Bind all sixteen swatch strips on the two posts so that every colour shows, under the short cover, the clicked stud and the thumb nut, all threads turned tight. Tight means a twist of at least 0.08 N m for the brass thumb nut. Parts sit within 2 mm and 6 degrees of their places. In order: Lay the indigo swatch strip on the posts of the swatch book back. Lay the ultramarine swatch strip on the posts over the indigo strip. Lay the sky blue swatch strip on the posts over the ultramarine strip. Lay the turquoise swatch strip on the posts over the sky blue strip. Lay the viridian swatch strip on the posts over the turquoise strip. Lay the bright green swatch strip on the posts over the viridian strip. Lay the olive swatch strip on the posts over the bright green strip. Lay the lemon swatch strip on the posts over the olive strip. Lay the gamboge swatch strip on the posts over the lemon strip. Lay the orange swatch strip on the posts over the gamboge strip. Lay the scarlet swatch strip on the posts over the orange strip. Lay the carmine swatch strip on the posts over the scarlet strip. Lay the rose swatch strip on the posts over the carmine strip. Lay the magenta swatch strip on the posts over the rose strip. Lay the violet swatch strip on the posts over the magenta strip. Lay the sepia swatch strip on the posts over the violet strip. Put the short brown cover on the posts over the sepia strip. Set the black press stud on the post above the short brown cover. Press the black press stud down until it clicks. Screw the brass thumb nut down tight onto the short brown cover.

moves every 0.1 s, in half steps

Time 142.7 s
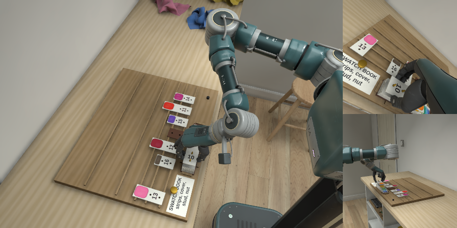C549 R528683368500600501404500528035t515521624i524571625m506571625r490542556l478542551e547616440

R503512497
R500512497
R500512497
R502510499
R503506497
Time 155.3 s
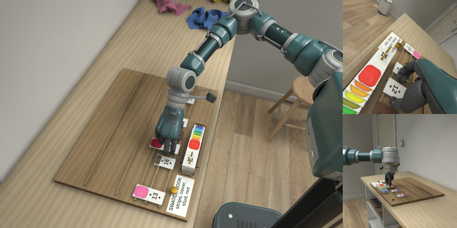C549 R514690383500600500474500404042t515518624i524575625m507576625r490541566l479539559e568618466

R502518499e496502498
R502522499e497506497
R502516499
R502510499
hold
hold
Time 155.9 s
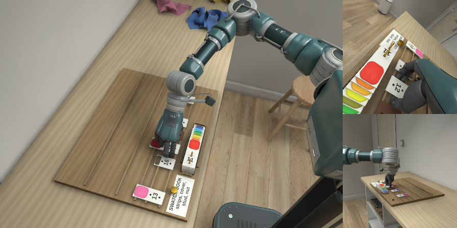C549 R513694384499600500474500404042t515518624i524575625m507575625r490541566l479539559e568619466

Rt500505500i500496500m500495500
hold
Ri500496500m500495500
Rt500501500i500501500m500499500
Rt500508499i500498500m500497499r500500499l500500499
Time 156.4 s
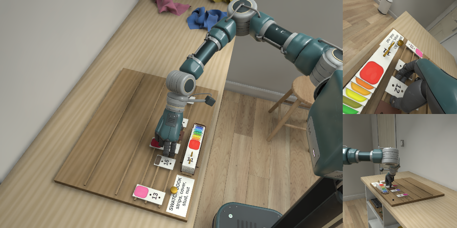C549 R513693384499600500474500404038t515520625i524573625m507572625r490541566l479539559e568619466

Rt501514497i499494499m499494498r500500497l500500498
Rt501519495i499492498m499492497l501500497
Rt501517496i499492498r500500497
R503496497t501517496i499491498m500491497r500500497l501501497
R503486497r500500497
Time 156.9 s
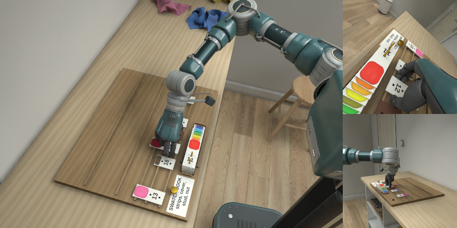C549 R514693384500600500474500404035t516522624i523572625m506572625r490541561l479539555e568619466

R502474496500510500500r500500497l500500498
R502464496500524500500r500500497l500500498
R505460493501538502500
R508460491501550502500
R513462487500558500500m500491498r499501498l500501498e512474505
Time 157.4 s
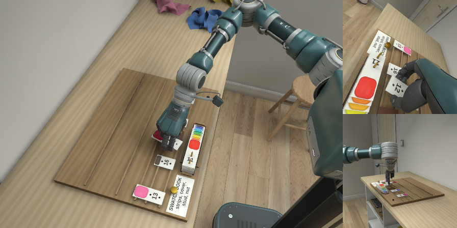C549 R514684383499600501447500415035t516522624i523572625m506572625r490540558l479540553e570611467

R514466483500562500500e509494508
R518468480500562500500
R517468476500562500500t500517496r500501499l500501499
R520474474500562500500
R521476472501562502500
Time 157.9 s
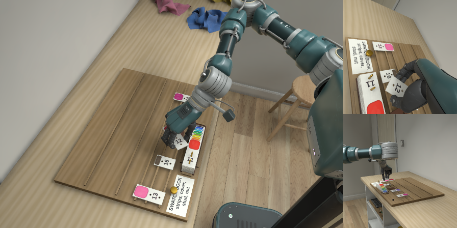C549 R519677378499600501411500455035t515522624i523572625m507572625r490542556l478541551e568610466

R523480471501562502500e456500461
R524484470500562500500e448496449
R526490468500562500500e441498434
R529498469500562500500e439502426
R527504470500558500500e444500425
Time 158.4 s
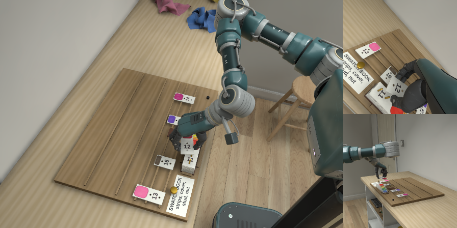C549 R525674370499600500400499507035t515522624i523572625m507572625r490542556l478541551e555611452

R524514473502548499500e452502426
R518518480503532500500e467506447
R510518490502516499500
R506514498500506500500
R503506500500502500500
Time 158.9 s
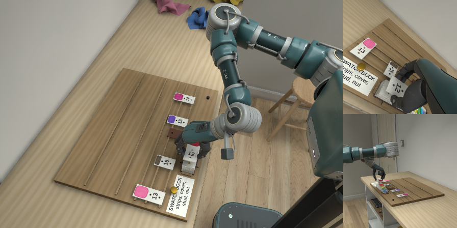C549 R528678368499600501404499527035t515522624i523572625m507572625r490542556l478541551e547612441

hold
hold
hold
R502502496
R502504496502498499500
R503508497
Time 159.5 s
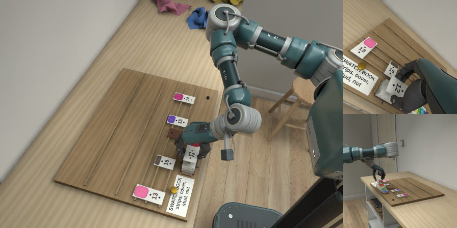C549 R528679367500600502404499526035t515522624i523572625m507572625r490542556l478541551e547613441

R503510497503498500500
R503512497
R500512497
R502512499
R503512497
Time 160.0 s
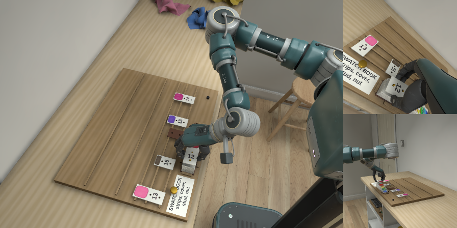C549 R528681367500600502403499526035t515522624i523572625m507572625r490542556l478541551e547614440

R503512497
R500512497
R500512497
R503510497
R503506497
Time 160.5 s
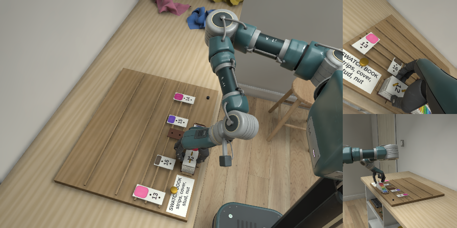C549 R528685367500600502403499526035t515522624i523572625m507572625r490542556l478541551e546616440

Rt502517497m499490497r500501500
hold
hold
hold
Rt501512498i500495499m500494498
R500502497t500503500i500499500m500499500
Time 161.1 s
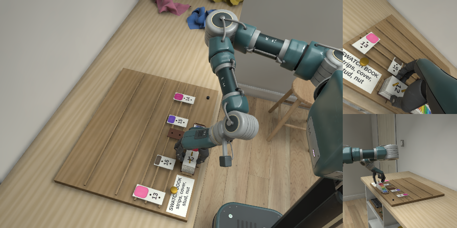C549 R528685367500600502403499526036t515521625i523572625m506571625r490543556l478541551e546617440

Rt500499500i500501500m500501500
R502502499t500499500i500502500m500502500
Rt500499500i500502500m500502500
R503498497t500498500i500503500m500502500
R503488497500498500500m500502500
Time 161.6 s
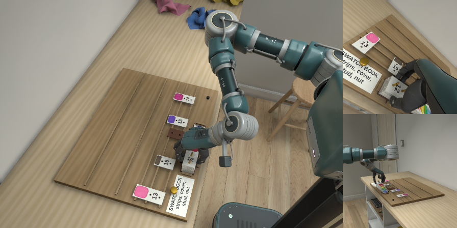C549 R528685367500600502403499526041t515519625i523574625m506574626r490543556l478541551e546617440

R500476497500496500500i500501500r500499502l500499501e505480512
R498458494500484500500r500499504l500498505e510464515
R493446488500470500500l500499504e516454526
R478454474500452500500r500499506l500499503
R466474458499436498500l501499504
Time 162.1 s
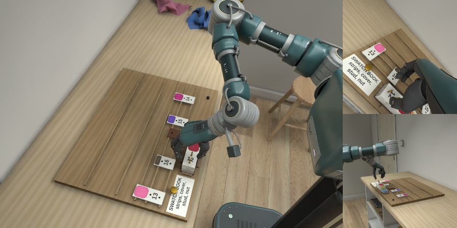C549 R525675364499600502400499500043t515518625i523576625m506576626r490541562l478540555e549609443

R457496450497430500500r500499505l501499504
R455508449497428500500r500500502e509500514
R457518450498428501500r500500502e503500503
R457522450498428501500l500500501
R458526449499428498500
